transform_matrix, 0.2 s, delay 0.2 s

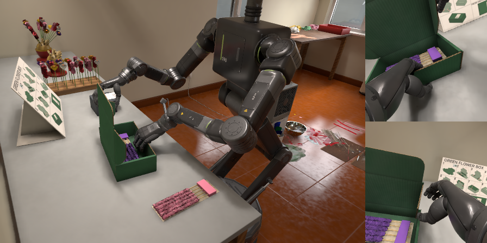R 575 -140 937, 32 43 -84, 94 -19 27, 52, tips 16 10 124, 21 77 125, 4 77 125, -13 78 121, -27 80 109. L 454 -27 781, 12 -32 -94, -99 -4 -11, 18, tips 15 -30 124, 21 -63 126, 4 -63 126, -12 -63 121, -28 -65 109. Base. Camera 732 873 1439, -40 -77 -50, -90 43 6
right matrix: 0.046 0.945 0.325 0.575 0.881 -0.192 0.433 -0.140 0.471 0.266 -0.841 0.937; gripper: 0.052; thumb: 0.016 0.010 0.124; index: 0.021 0.077 0.125; middle: 0.004 0.077 0.125; ring: -0.013 0.078 0.121; little: -0.027 0.080 0.109
left matrix: 0.002 -0.993 0.117 0.454 -0.945 -0.040 -0.324 -0.027 0.326 -0.110 -0.939 0.781; gripper: 0.018; thumb: 0.015 -0.030 0.124; index: 0.021 -0.063 0.126; middle: 0.004 -0.063 0.126; ring: -0.012 -0.063 0.121; little: -0.028 -0.065 0.109
base: 0.000 0.000 0.000

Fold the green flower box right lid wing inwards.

right matrix: -0.075 0.988 0.137 0.583 0.765 -0.031 0.643 -0.140 0.639 0.153 -0.754 0.941; gripper: 0.051; thumb: 0.017 0.012 0.124
left matrix: 0.007 -0.994 0.108 0.453 -0.940 -0.043 -0.337 -0.027 0.340 -0.099 -0.935 0.774; index: 0.021 -0.063 0.125; ring: -0.013 -0.067 0.123; little: -0.027 -0.066 0.108
